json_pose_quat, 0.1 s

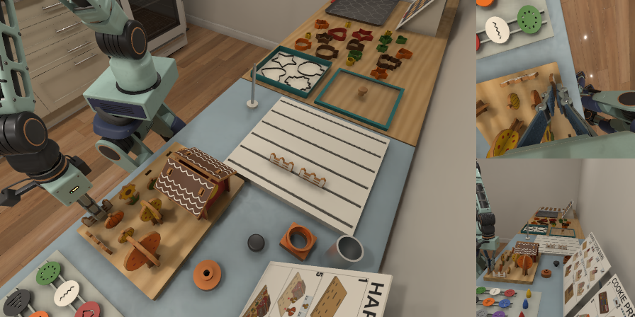R 109 -446 50, 0 0 -100, -92 38 0, 8. Base. Camera 512 -628 609, -12 60 -79, 98 21 0
{"arm": {"position": [0.109, -0.446, 0.050], "rotation": [0.001, 0.557, -0.831, 0.001], "gripper": 0.008}, "base": [0.000, 0.000, 0.000]}

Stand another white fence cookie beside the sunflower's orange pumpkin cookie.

{"arm": {"position": [0.109, -0.446, 0.051], "gripper": 0.012}}
